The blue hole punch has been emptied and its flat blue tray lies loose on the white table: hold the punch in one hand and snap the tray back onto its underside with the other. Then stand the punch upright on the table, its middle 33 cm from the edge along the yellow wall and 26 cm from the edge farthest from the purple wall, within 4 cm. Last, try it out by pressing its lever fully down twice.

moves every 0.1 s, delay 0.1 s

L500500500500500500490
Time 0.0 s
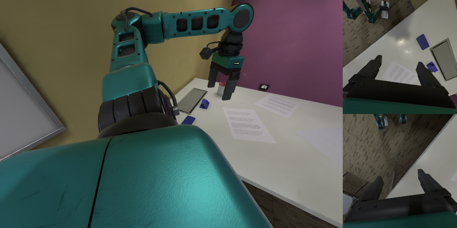C538 R606573260500600500475500597094e593531189 L546553352500600500475500597094e473506353

L498508505500497500500
L495520514500493500500
L493531523500488500500
L492539529500485500500
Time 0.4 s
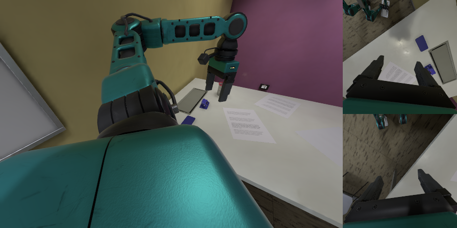C538 R606573260500600500475500597094e593531188 L544561357500600500465501594084e471510354

L490542531500484500500
L489543531500484500500
L490543531501484500500
L490543532501483500500
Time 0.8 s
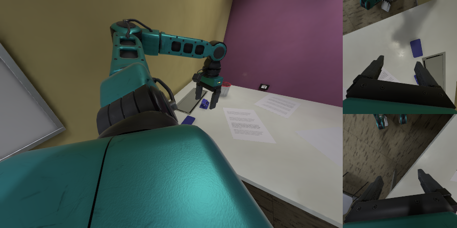C538 R606573260500600500475500597094e593531189 L540577369500600499446501584084e469511354

L490543532501483500500
L490543531500484500500
L490543531500484500500
L491543531501484500500
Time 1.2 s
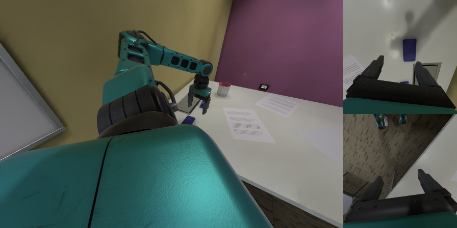C538 R606573260500600500475500597094e593531188 L535599385500600499425501566084e472519356

L492537527501486500500
L494527519501490500500
L496516512501494500500
L498509507500496500500
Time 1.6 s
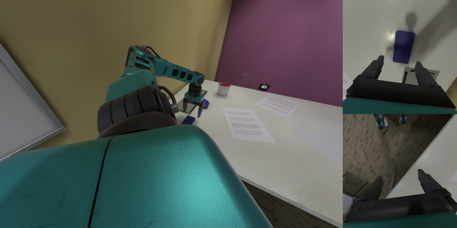C538 R606573260500600500475500597094e593531188 L533611393500600500415500553084e475526357

L500504503
L501501501
hold
L500500500
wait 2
L500502500
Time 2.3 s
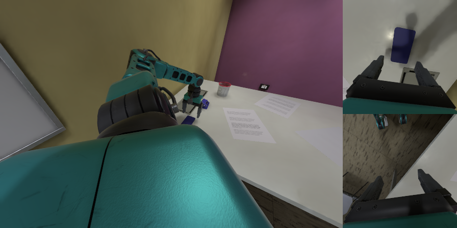C538 R606573260500600500475500597094e593531189 L532612395500600500414500551084e476529358

L500510500
L500519500
L500520501
L499516500
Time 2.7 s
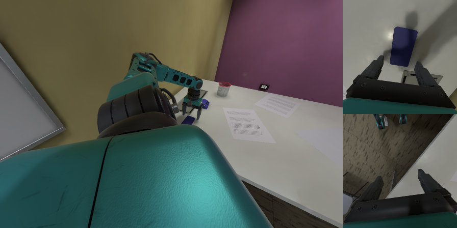C538 R606573260500600500475500597094e593531188 L532619395500600499414500551084e477533358

L499508500
hold
L500500500
L500500500500500500460
L500500500500500500460
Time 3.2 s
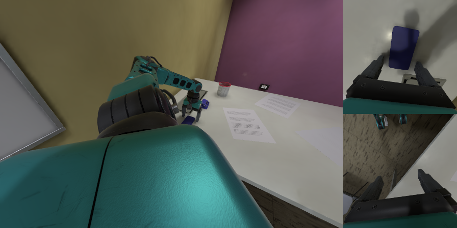C538 R606573260500600500475500597094e593531189 L532621395500600500414500551084e477534358

L500500500500500500460
L500500500500500500460
L500500500500500500460
L500500500500500500460
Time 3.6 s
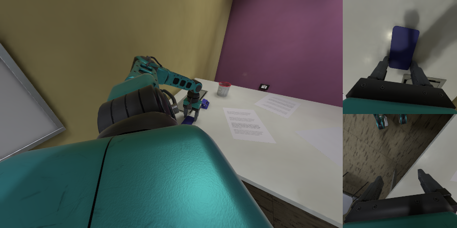C538 R606573260500600500475500597094e593531189 L532621395500600500414500551055e477534358

L500500500500500500490
L500500500500500500490
L500500500500500500490
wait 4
R499501505502497498482 L500492500
R498503510504494496500 L502482498
R496504516506491494500 L509475491499498500500
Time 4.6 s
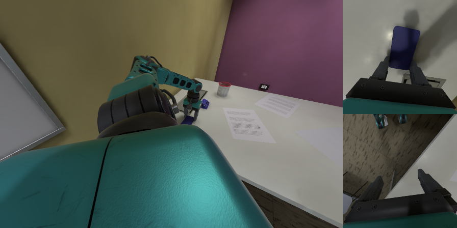C538 R606574261502600502472498596088e593532189 L532619395500600500414500551054e476532358

R495505521508489491500 L517474484498497500500
R495506523509487490500 L523481477498497501500
R495506523509487491500 L527489472497496501500
R495506524509487491500 L530494470497496500500
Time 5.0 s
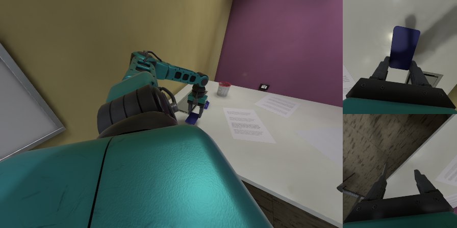C538 R604576269512598513458493590076e593533189 L539610388499600498412501548054e477531358

R494506524509487491500 L530494470497496500500
R494505523509488491500 L530494470497496500500
R494505523509488490500 L530494470496496501500
R494505524509487490500 L529494470496496501500
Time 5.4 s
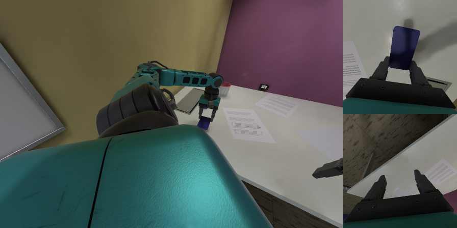C538 R601578281522592531438488578076e593536191 L553606374499600493409502542054e485543358

R493505524509487491500 L529494470497496500500
R493505523509487491500 L530494470497496500500
R493505523509487491500 L530494470497496501500
R494504523509487491500 L530495470497496501500
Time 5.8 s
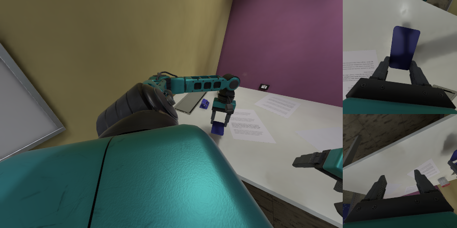C538 R599580290526585546424489564076e592539192 L565604362499599488407503537054e493550356

R493504523509488490500 L529494470497496500500
R492504523509488490500 L529494470497496500500
R492504523509487491500 L529494470496496500500
R493505523509487491500 L530494471496496500500
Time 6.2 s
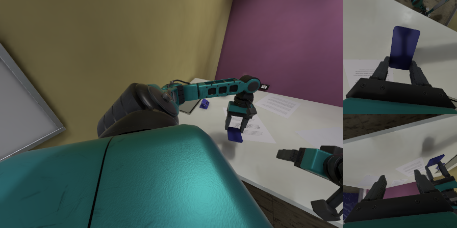C538 R595582302527572564411494545076e591544194 L580601347499598483405504530054e509557351

R493505523509487491500e495515506 L530494471497496500500
R492504523509487491500 L529494470497496500500
R492503521508488491500 L527494472497496500500
R495502512505493494500 L517496483498497500500
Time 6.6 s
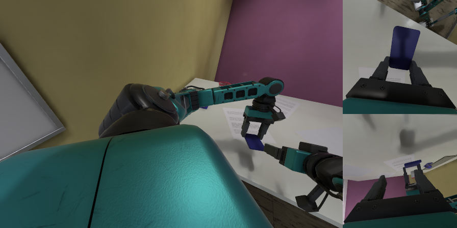C538 R591584312522559578403502526076e588549196 L592598334499597478403505524054e522560345

L506499494
hold
R500500500
R500501501500500500494
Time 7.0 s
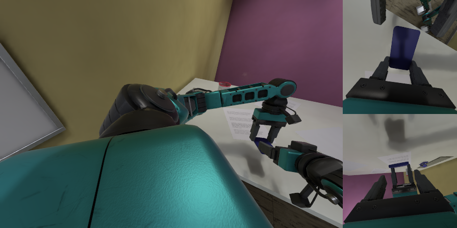C538 R591585314521556580403505522076e588550197 L595598331500597477403505522054e523560344

R502504506
R503508512
R505514521
R507518527
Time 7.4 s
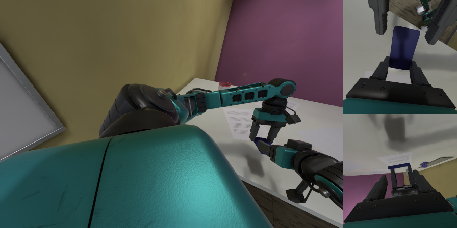C538 R592588319521556580403505522070e586551202 L595598331500597477403505522054e523560345

R506516522
R504510514
R502505506
hold
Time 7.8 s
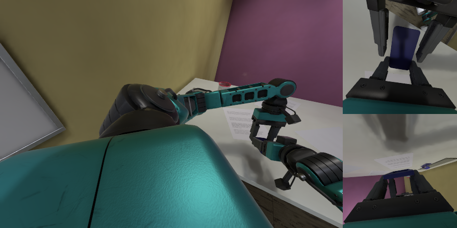C538 R594593326521556580403505522070e582552209 L595598331500597477403505522054e523560344

R500500500
R500500500500500500460
R500500500500500500460
R500500500500500500460
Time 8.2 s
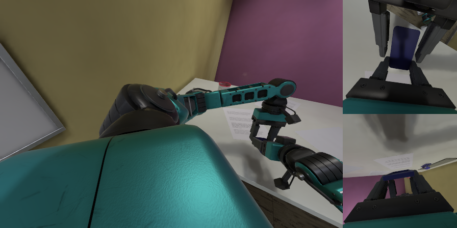C538 R594593326521556580403505522059e582552209 L595598331500597477403505522054e523560344

R500500500500500500460
R501500500500500500490
R501500500500500500490
R501500500500500500490
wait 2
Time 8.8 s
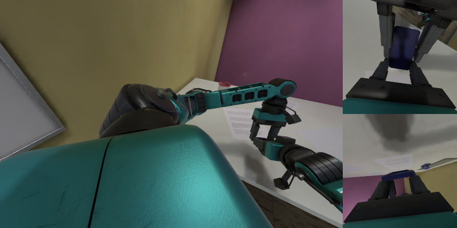C538 R594593326520556580402505521054e582552209 L595598331500597477403505522054e523560344

hold
hold
L499500500500500501516
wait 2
L500500500500501500500
hold
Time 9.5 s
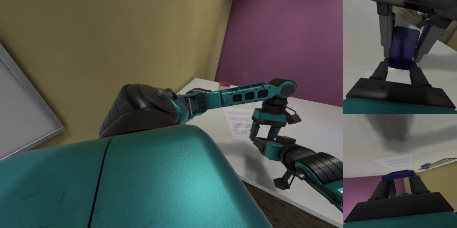C538 R594593326520556580402504521054e582552209 L595598331500597477402505522054e524560344

hold
hold
hold
L501499503
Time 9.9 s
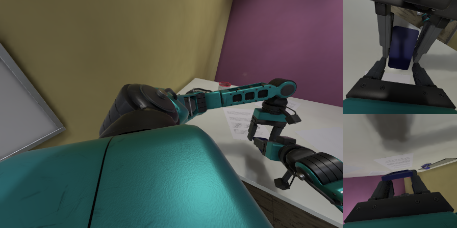C538 R594593326521556580402505522054e582552209 L595598331499597477403505522070e524560344

L502497509
L502494516501500500516
L503493524
R500500500500501502500 L500494529503500499500
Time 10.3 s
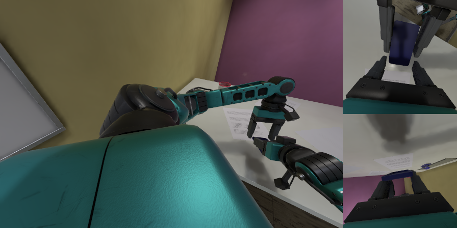C538 R594593326520556580402505522054e582552209 L596596337499597477403504522071e525558345

R501500499501502505500 L495497530505501498500
R501500499503503509500 L491500530507501498500
R501501498504504513500 L489503531508501498500
R502502498504505516500 L488503530508502498500
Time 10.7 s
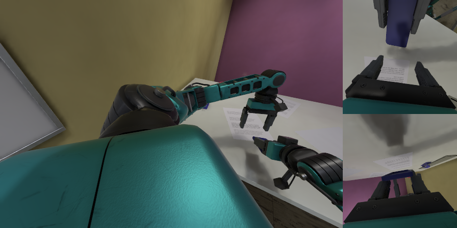C538 R594593326518556581403494525054e582553208 L594595350502599485403505524086e520555348

R502501498504505517500 L488503530508502497500
R502501498504505517500 L488503530509502497500
R502501498504505517500 L488503530509502498500
R501502498505506517500 L488502530508501498500e484492508
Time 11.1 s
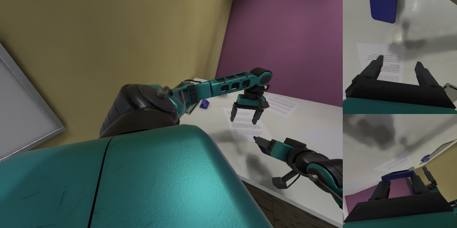C538 R595594325510554583410468531054e582555206 L588596363505600498404505527086e513554351

R502501498505506517500 L488502530508501498500
R502502498504505516500 L488502529508502498500
R502502499504505516500 L488503529508502498500
R501503499505505517500 L489502530509501497500
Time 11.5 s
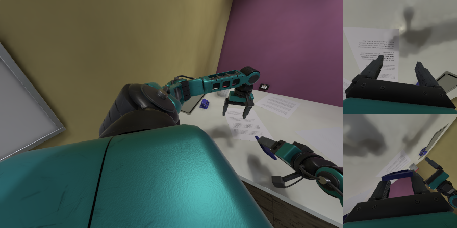C538 R596595324504550586424445535054e581559204 L583598376508599510405505530086e506551354

R502502498505505517500 L488502530509501497500
R502503497504505517500 L488501530508502498500
R502504498504505516500 L488502530508502498500
R502504498505505516500 L489502530508501497500
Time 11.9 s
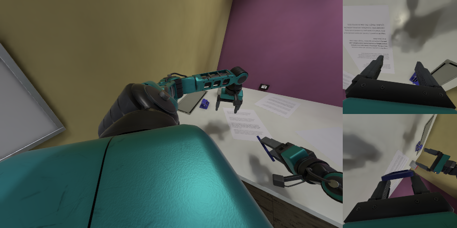C538 R596596323498545589444425536054e579565203 L578598389512597522406504533086e500549356

R502504498505506517500 L488502530509501497500
R503505498504506517500 L488502529509502498500
R502505499504505517500 L488502529508502498500
R502505499504505517500 L488502530508502498500
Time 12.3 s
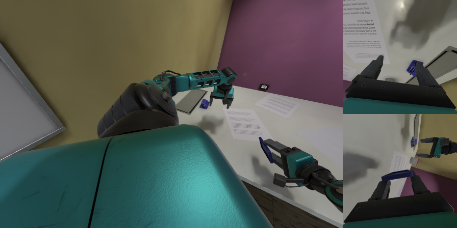C538 R598598323496539592465413535054e577569202 L573599401516593532407504535086e495548357

R502506498505505516500 L488502530509501498500
R502506498505505516500 L488502529509501497500
R502505498504505517500 L488504529508502497500
R502505499504506517500 L489506529508502498500
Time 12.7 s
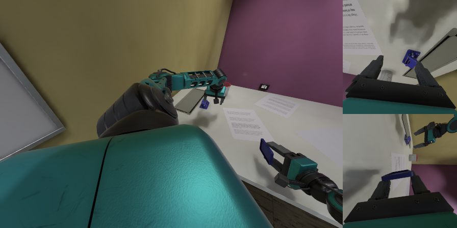C538 R598600322494531595491405530054e573574202 L568600414520588544407502538086e491546357

R503506498504506516500 L489509527508501498500
R503504499503507523500 L490511523507501498500
R501502499500509535500 L492510519505501498500
R500500500498510543500 L495508513504501499500
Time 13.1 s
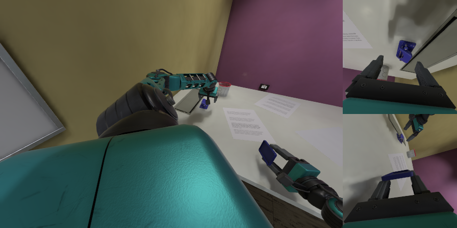C538 R600602321495524597522406524054e569578203 L563604426524581553408501540086e489546357

R501500500498511545500 L497504508
R500500500498510540500 L498502504501500500500
R500501500498508531500 L499501502
R500500500499505520500 L500501501501500500500
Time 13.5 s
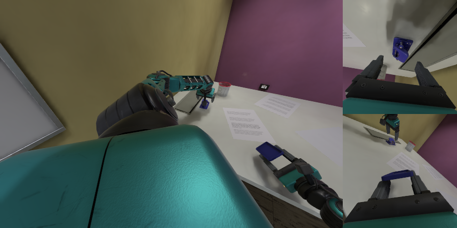C538 R600602321495524597577439519054e571577203 L561606430525579556409500541086e489548357

hold
R500500500500500502500
hold
R500499500
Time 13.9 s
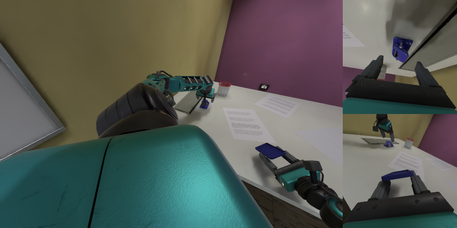C538 R600603321494524597588455516054e571576203 L561606430525579556409500541086e489548357

hold
hold
L504509510500501500486
L508518518
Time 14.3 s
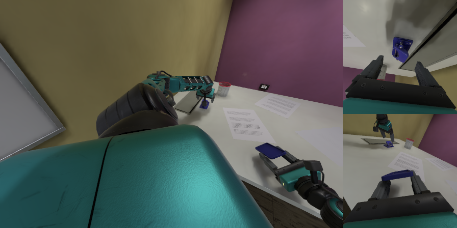C538 R600602321494523597588455516054e571576203 L561607431525579556409500541086e491549356

L508521514
L505519507
L502518503
L501517501
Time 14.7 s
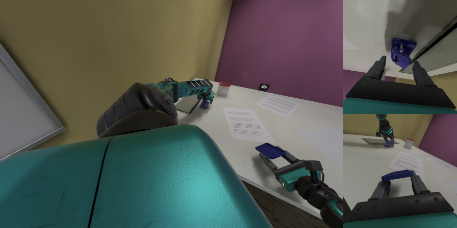C538 R600602321494524597588455516054e571576203 L564616436526579556409500542072e500556354

L500510500
hold
hold
L500500500500501500460
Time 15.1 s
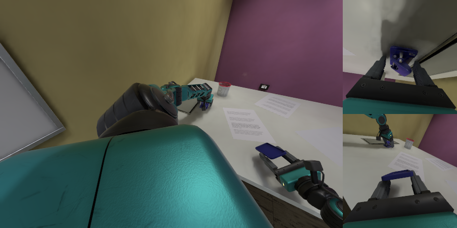C538 R600602321494524597588455516054e571576203 L564619436526579556409500542072e501557353

L500500500500500500460
L500500500500500500460
L500500500500500500460
L500500500500500500460
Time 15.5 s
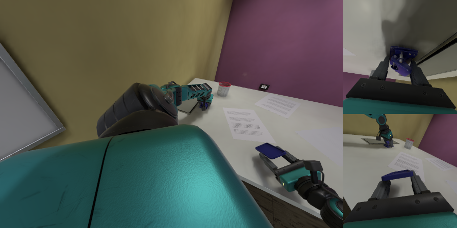C538 R600602321494524597588455516054e571576203 L564619436526579556409500542054e501557353

L500500500500500500490
L500500500499500500490
L500500500499500500490
hold
hold
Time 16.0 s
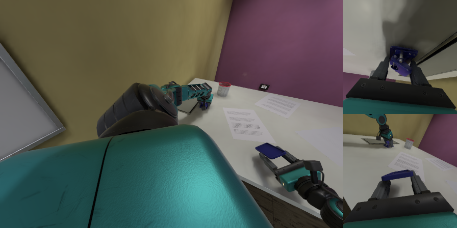C538 R600602321494524597588455516054e571576203 L564619436526579556409500542054e502557353

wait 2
L500493500
L501486497500499500500
L503483482501497499500e480487508
L506486465500494499500
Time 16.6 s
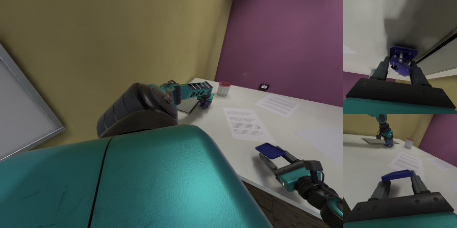C538 R600602321494524597588455516054e571576202 L565615435525579556409500541054e497554355

L507493455500492500500
L509497451500491500500
L510500450500491500500
L509500450500491500500
